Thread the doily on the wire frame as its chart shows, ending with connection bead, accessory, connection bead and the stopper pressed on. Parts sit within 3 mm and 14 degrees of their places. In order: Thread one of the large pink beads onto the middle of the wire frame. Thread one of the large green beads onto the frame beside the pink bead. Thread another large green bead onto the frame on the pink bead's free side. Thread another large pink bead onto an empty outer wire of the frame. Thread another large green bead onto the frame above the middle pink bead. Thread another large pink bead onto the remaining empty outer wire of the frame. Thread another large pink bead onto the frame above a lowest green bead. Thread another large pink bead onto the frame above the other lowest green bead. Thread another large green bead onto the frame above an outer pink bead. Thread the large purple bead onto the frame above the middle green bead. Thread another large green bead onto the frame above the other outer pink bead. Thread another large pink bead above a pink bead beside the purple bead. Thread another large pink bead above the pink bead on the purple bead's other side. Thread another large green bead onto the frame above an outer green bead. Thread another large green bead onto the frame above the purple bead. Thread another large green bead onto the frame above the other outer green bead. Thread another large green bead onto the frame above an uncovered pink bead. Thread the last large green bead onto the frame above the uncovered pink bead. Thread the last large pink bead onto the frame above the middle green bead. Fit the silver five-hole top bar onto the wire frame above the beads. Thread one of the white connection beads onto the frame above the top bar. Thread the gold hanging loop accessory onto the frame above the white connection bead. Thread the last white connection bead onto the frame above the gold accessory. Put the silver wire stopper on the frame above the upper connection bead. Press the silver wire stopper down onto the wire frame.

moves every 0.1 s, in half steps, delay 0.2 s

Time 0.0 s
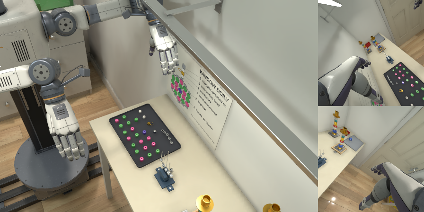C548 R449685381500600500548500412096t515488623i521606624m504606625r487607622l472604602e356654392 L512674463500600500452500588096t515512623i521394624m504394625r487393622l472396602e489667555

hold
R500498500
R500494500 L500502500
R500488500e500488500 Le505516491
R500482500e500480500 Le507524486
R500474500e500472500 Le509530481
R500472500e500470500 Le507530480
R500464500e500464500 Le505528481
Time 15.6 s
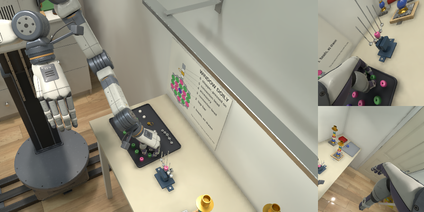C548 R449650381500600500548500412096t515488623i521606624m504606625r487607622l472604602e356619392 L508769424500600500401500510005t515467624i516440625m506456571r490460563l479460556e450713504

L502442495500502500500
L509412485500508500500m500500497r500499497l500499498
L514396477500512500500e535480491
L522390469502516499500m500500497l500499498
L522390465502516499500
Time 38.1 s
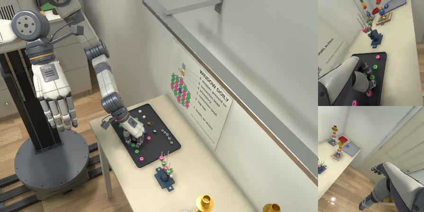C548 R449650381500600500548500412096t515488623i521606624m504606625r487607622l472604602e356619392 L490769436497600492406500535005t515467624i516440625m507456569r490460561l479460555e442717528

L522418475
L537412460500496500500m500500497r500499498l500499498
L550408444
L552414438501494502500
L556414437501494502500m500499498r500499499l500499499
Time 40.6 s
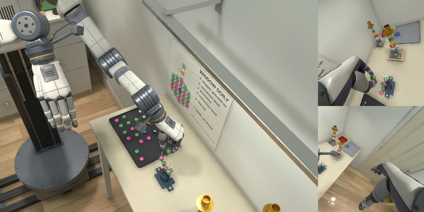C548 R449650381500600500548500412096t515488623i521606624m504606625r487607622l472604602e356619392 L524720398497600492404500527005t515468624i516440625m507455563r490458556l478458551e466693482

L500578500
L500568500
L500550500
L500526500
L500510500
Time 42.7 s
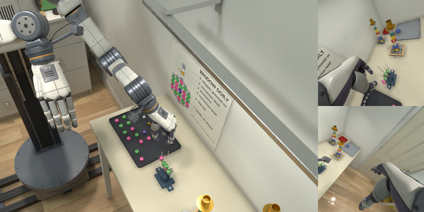C548 R449650381500600500548500412096t515488623i521606624m504606625r487607622l472604602e356619392 L517720410498600493404500527013t515472624i515433626m506456571r490459564l478460557e465699491

L455586572506500499500m500500502l500500501
L456584571506500499500m500500502
L457584573506500498500
L457584573506500498500l501501501
L458586570
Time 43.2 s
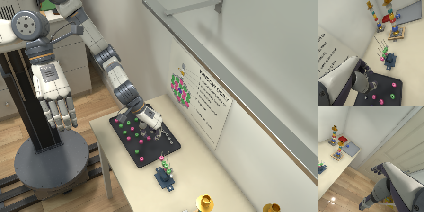C548 R449650381500600500548500412096t515488623i521606624m504606625r487607622l472604602e356619392 L507740427499600497404500527013t515472624i515433626m506457574r490460566l478460559e457710510

L463586561504500500500e468512566
L474576542e479508546
L485560522
L494536507
hold
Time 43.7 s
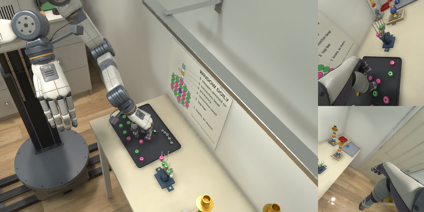C548 R449650381500600500548500412096t515488623i521606624m504606625r487607622l472604602e356619392 L498759441500600500404500527013t515472624i515433626m506457574r490460566l479461560e449714527

L500502500
hold
hold
L500516500
L501534502
L501538502
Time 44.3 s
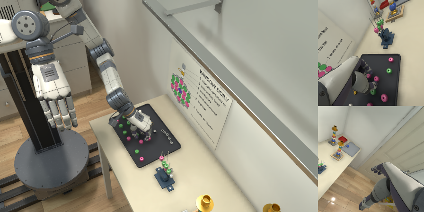C548 R449650381500600500548500412096t515488623i521606624m504606625r487607622l472604602e356619392 L498762441500600500404500527013t515472624i515433626m506457574r490460566l479461560e447715527

L501528502
L500514500
hold
hold
hold
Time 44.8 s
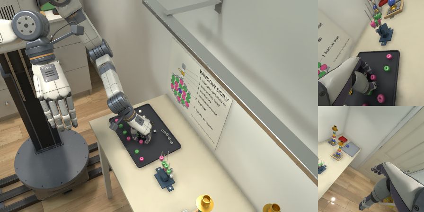C548 R449650381500600500548500412096t515488623i521606624m504606625r487607622l472604602e356619392 L498769441500600500404500527013t515472624i515433626m506457574r490460566l479461560e446716527

Lt500495500i500506500
hold
Li500507500
Lt500496500i501507500
Lt500497499i501505498l500500499
Lt500492498i501508497m500500498r500500498l500499498
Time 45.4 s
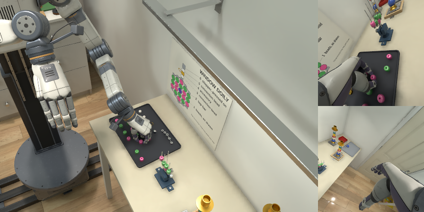C548 R449650381500600500548500412096t515488623i521606624m504606625r487607622l472604602e356619392 L498769441500600500404500527006t515469625i515439626m506456574r490460566l479461560e446716527

Lt501488496i502511495m500500497r500500497l501500497
Lm500500497l501500497
L500498500t501487496i502511496m500500497r500500497l501500497
L500496500m500500497r500500497
L501480497t501488497m500500497l500500498
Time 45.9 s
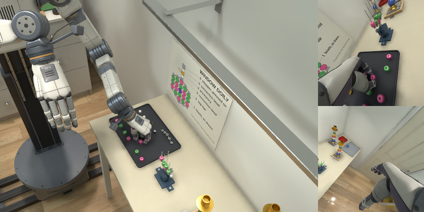C548 R449650381500600500548500412096t515488623i521606624m504606625r487607622l472604602e356619392 L498769441500600500404500527005t515468624i516440625m506456571r491460563l479461557e446716527

L504456494m500500497r499500497l500500498
L513430479
L524416459m500500497r500499497l500499498
L536412441
L542412430m500500497r500499498l500499498
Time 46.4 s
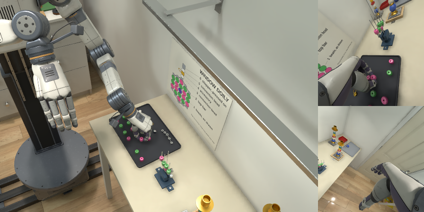C548 R449650381500600500548500412096t515488623i521606624m504606625r487607622l472604602e356619392 L500758438500600500404500527005t515468624i516440625m506456567r490460559l479460553e449715524

L542416425e545472417
L544414425
L545414426m500499498r499499499l500499499
L545416426
L544416425
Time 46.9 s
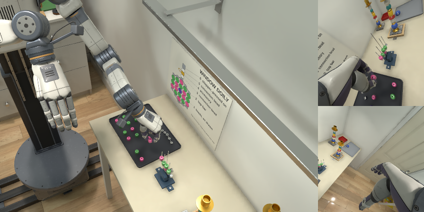C548 R449650381500600500548500412096t515488623i521606624m504606625r487607622l472604602e356619392 L509740423500600500404500527005t515468624i516440625m506456564r490459557l479459551e457710509

L544416425r500498499
L543418423
L545422422
L547440417
L552468412
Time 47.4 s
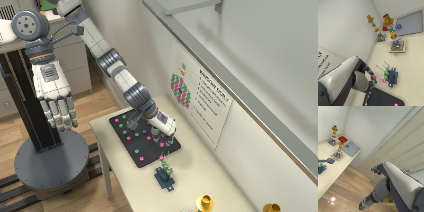C548 R449650381500600500548500412096t515488623i521606624m504606625r487607622l472604602e356619392 L520720406500600500404499527005t515468624i516440625m506455562r490457555l478458551e465698488

L543514427
L526562454
L510588483
L502584499
L500556504
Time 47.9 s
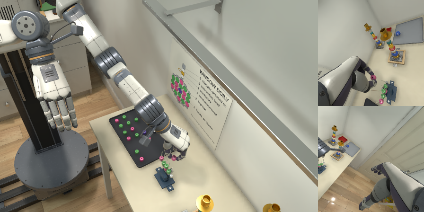C548 R449650381500600500548500412096t515488623i521606624m504606625r487607622l472604602e356619392 L529720390499600501404499527005t515468624i516440625m506455562r490457555l478458550e467683470

L499526503
L498510501
hold
Lt502488496i501511497
hold
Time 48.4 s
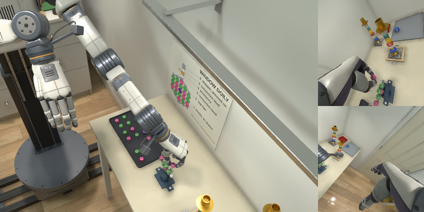C548 R449650381500600500548500412096t515488623i521606624m504606625r487607622l472604602e356619392 L529730390500600500404500527005t515468624i516440625m506455562r490457555l478458550e465686470

L500504500
L500510500
L500518500
L500524500
L500534500
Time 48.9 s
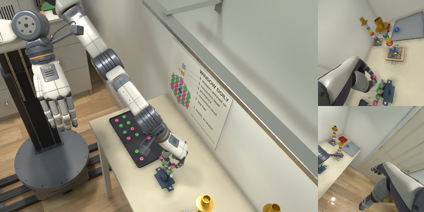C548 R449650381500600500548500412096t515488623i521606624m504606625r487607622l472604602e356619392 L529731390500600500404500527004t517466624i515439626m506455562r490457555l478458550e465686470

L500540500
L500530500
Lt500490497i502513496
hold
hold
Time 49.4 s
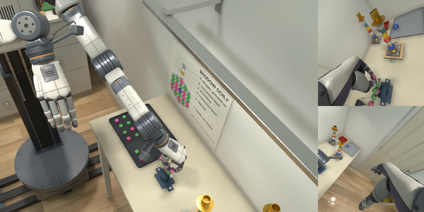C548 R449650381500600500548500412096t515488623i521606624m504606625r487607622l472604602e356619392 L529738390500600500404500527005t517466624i515439626m506455562r490457555l478458550e463686469

L500498500t500492498i502510497
L500496500t500497499i501503499
L500486500t500501500i500499500
L501474502t500503500i499497500
L501442502t500505500i499495500
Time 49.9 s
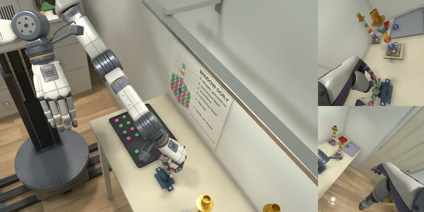C548 R449650381500600500548500412096t515488623i521606624m504606625r487607622l472604602e356619392 L529738390500600500404500527006t517467624i516439626m506455562r490457555l478458550e463686469

L499412503
L496388511t500502500m500500502r500501502l500501501e522490515
L488392529t499500500m500501507r500502506l501502505
L476436560t499500500m500501505r500502504l500501504
L464494589m500501507r500502506l500500504
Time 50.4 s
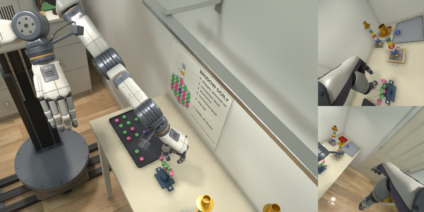C548 R449650381500600500548500412096t515488623i521606624m504606625r487607622l472604602e356619392 L528721391500600500404500527013t516472624i515433626m506455563r490457557l478459551e466686471

L460546604i500501499m500500505r500501505l500501504
L463570601m500500505l501501504
L464584594
L465588591m500500502r500500502
L465588591r500500501l500500501
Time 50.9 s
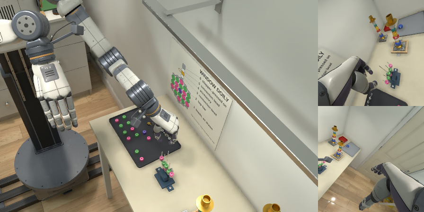C548 R449650381500600500548500412096t515488623i521606624m504606625r487607622l472604602e356619392 L520723411500600500404500527012t516472624i515434625m507457573r490460565l478461558e466698489

L465588591
L465586591e469532605
L464586589
L467588586
L470588578
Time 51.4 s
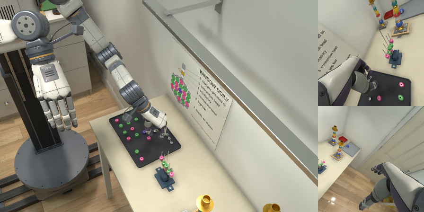C548 R449650381500600500548500412096t515488623i521606624m504606625r487607622l472604602e356619392 L512744432500600500404500527012t516472624i515434625m507457574r490460566l478461559e458710513

L478578555
L487564532
L496538511
L499518503
hold
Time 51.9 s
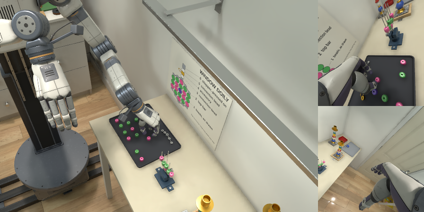C548 R449650381500600500548500412096t515488623i521606624m504606625r487607622l472604602e356619392 L506761446500600500404500527012t516472624i515434625m507457574r490460566l478461559e450713530

hold
hold
L499516498
L499532498
L499538498
L502528499
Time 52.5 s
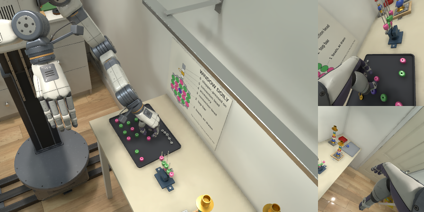C548 R449650381500600500548500412096t515488623i521606624m504606625r487607622l472604602e356619392 L506763446500600500404500527012t516472624i515434625m507457574r490460566l478461559e449713530

L500514500
L500506500
hold
hold
L500500500
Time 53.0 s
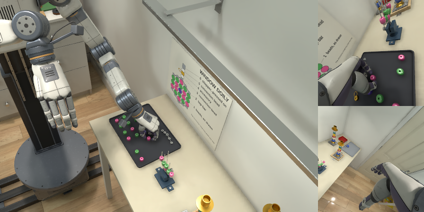C548 R449650381500600500548500412096t515488623i521606624m504606625r487607622l472604602e356619392 L506769446500600500404500527012t516472624i515434625m507457574r490460566l478461559e448714529

Lt499496500i500504500
hold
Lt500496500i501504500
Lt500496500i500504500
Li500504500
Lt500499499i500502499
Lt501495498i501506498m500500499r500500499l501500499
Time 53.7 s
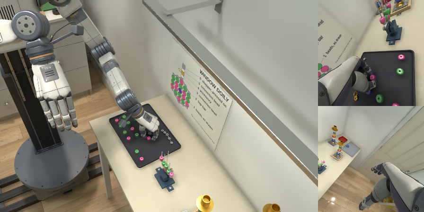C548 R449650381500600500548500412096t515488623i521606624m504606625r487607622l472604602e356619392 L506769446500600500404500527006t515468624i516437625m507457574r490460566l478461559e448714529

Lt501490497i502509497m500500497r500500497l501500497
Lt501489497i501509497
L500496500i501509497m500500497r500500497l501500497
L501482497m500500497r500500497l501499498
L502456495i502510497m500500497l501499498e516492502
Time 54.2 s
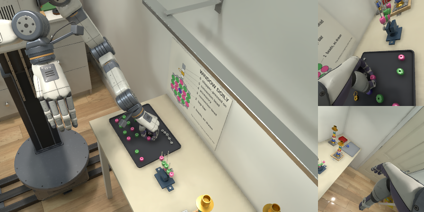C548 R449650381500600500548500412096t515488623i521606624m504606625r487607622l472604602e356619392 L506769446500600500404500527004t515467624i516439625m507456571r490460563l479461557e448714529

L508432477m500500497r500500497l500500498
L515418454
L523416431m500500497r500499497l500500498
L526418419
L528422414m500500497r500499498l500499498
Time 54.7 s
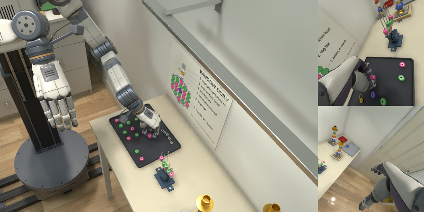C548 R449650381500600500548500412096t515488623i521606624m504606625r487607622l472604602e356619392 L508758442500600500404500527004t515467624i516439625m507456567r490460560l479460554e452713526

L529424416
L531422415m500499498r499499499l500499499
L528422414
L528426414
L529434411r500499499l500499499
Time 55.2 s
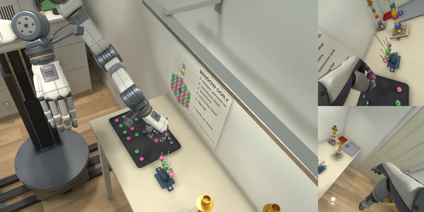C548 R449650381500600500548500412096t515488623i521606624m504606625r487607622l472604602e356619392 L515740423500600500404500527005t515467624i516439625m507456564r490459557l478459551e459708506

L525456422
L520484441
L512506467
L507508486
L501504497
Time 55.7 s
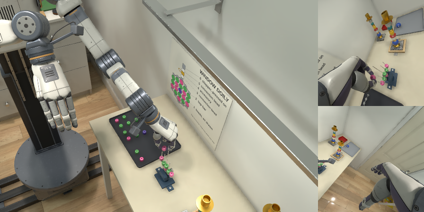C548 R449650381500600500548500412096t515488623i521606624m504606625r487607622l472604602e356619392 L521727404499600500404499527005t515467624i516439625m507455563r490458556l478458551e464698485

hold
hold
L500506500
L500512500
L500520500
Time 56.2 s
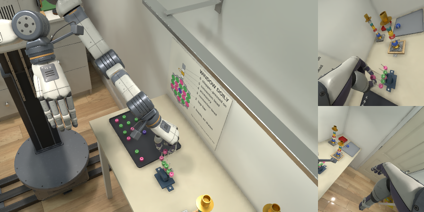C548 R449650381500600500548500412096t515488623i521606624m504606625r487607622l472604602e356619392 L522728403500600500404500527005t515467624i516439625m507455563r490458556l478458550e464697484

L500526500
L500534500
L500538500
L500536500
L501528502
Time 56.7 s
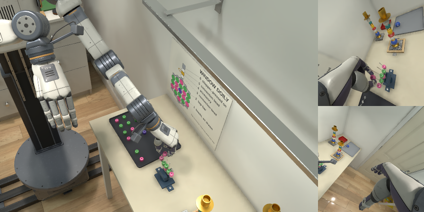C548 R449650381500600500548500412096t515488623i521606624m504606625r487607622l472604602e356619392 L522733403500600500404500527005t515467624i516439625m507455563r490458556l478458550e463698484

L500516500e504500505
hold
hold
hold
L500498500t501492498i500507498
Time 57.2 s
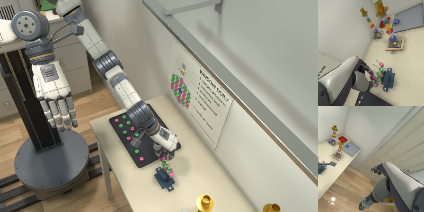C548 R449650381500600500548500412096t515488623i521606624m504606625r487607622l472604602e356619392 L522739403500600500404500527005t515467624i516439625m507455563r490458556l478458550e462699485

L500494500t500497499i500502499
L500486500t500501500i500499500
L501474502t500503500i501497500
L498444505t500503500
L491424515
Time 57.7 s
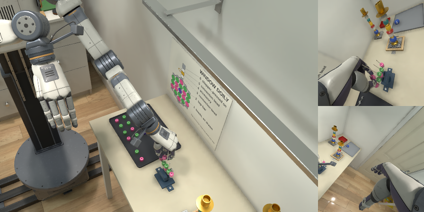C548 R449650381500600500548500412096t515488623i521606624m504606625r487607622l472604602e356619392 L522737403500600500404500527006t515468624i516438625m507455563r490458556l478458550e463699485

L471448545t500502500i499499500m500501504r500502502l500501501
L453498577t500502500i499499500m500500506r500502506l501502505
L442540597i499498500m499500506l500502504
L442554599m499500502l501501506
L442560599m500500502r500500502
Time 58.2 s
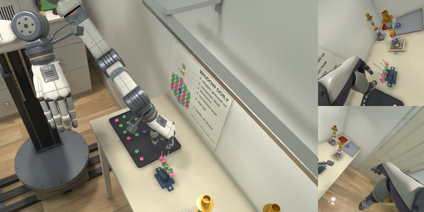C548 R449651381500600500548500412096t515488623i521606624m504606625r487607622l472604602e356619392 L517727410500600500404500527011t515471624i516435625m507456567r490459558l478459552e463701491

L442562597m500500502r500500502l501501504e465536611
L441562595r500500502l500500502e463528612
L443560594m500500502r500500502e462520610
L443560596m500500502r500500502l500500501
L443560596m500500502r500500502
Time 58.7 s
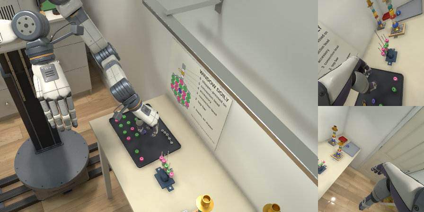C548 R449650381500600500548500412096t515488623i521606624m504606625r487607622l472604602e356619392 L503741432500600500404500527012t515472624i515433625m506456571r490460564l479461559e455712517

L445562591m500500502
L449564583
L463562560
L480556535m500500501
L494536511
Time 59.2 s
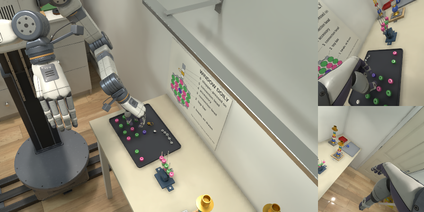C548 R449650381500600500548500412096t515488623i521606624m504606625r487607622l472604602e356619392 L490755454500600500404500527012t515472624i515433625m507456573r490460566l478461560e443714541

hold
hold
hold
hold
L500518500
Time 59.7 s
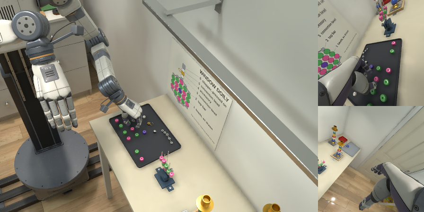C548 R449650381500600500548500412096t515488623i521606624m504606625r487607622l472604602e356619392 L487762458500600500404500527012t515472624i515433625m507456574r490460566l478461560e439714545

L500534500e499500498
L500538500
L500528500
hold
L500506500
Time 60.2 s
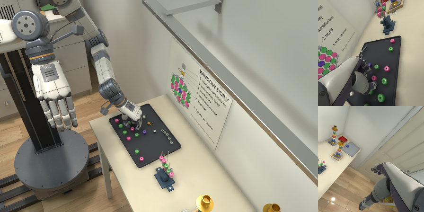C548 R449650381500600500548500412096t515488623i521606624m504606625r487607622l472604602e356619392 L487767458500600500404500527012t515472624i515433625m507456574r490460566l478461560e439714545

hold
hold
Lt500496500i500504500
hold
Li500504500
Lt500497500i500504500
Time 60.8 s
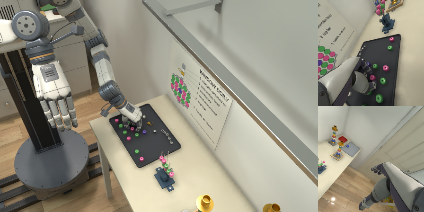C548 R449650381500600500548500412096t515488623i521606624m504606625r487607622l472604602e356619392 L487769458500600500404500527010t515470624i515435625m507456574r490460566l478461560e439714545

Li500504500
Lt500501500i500501500
Lt501497499i501504499m500500499r500500499l500500499
Lt501492497i501508497m500500497r500500497l501500497
Lt501489497i501510497
Lm500500497r500500497l501499497
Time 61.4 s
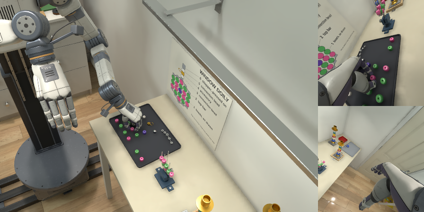C548 R449650381500600500548500412096t515488623i521606624m504606625r487607622l472604602e356619392 L487769458500600500404500527006t515468624i516439625m507456574r490460565l478461559e439714545

Lm500500497r500500497l501500497
L500496500m500500497l501500498
L501480497m500500497r500500497l500500498
L506454493i502510497m500500497l500500498
L516432476
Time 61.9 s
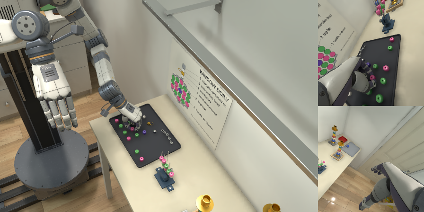C548 R449650381500600500548500412096t515488623i521606624m504606625r487607622l472604602e356619392 L487768458500600500404500527005t515467624i516440625m507456569r490460561l479461555e439714545

L530422452t501490497m500500497r500499498l500499498
L539420429
L548424419i501509497m500500497r500499498e553498412
L550428413e555494405
L552428414m500499498r499499499l500499499
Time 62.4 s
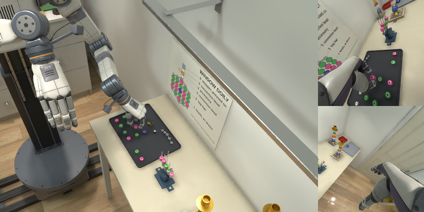C548 R449650381500600500548500412096t515488623i521606624m504606625r487607622l472604602e356619392 L493752449500600500404500527004t515467624i516440625m507456565r490459558l479460552e444714537

L551430415
L551428415
L550428413r500498499
L550428413
L550428413
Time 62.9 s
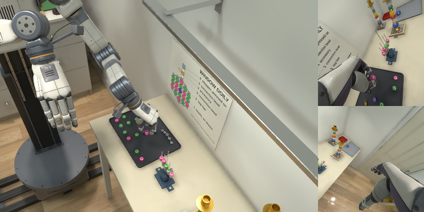C548 R449650381500600500548500412096t515488623i521606624m504606625r487607622l472604602e356619392 L505736429500600500404500527005t515467624i516440625m507455562r490458557l478459551e456711515

L551430415
L551428415
L551430415
L552440412
L552458412
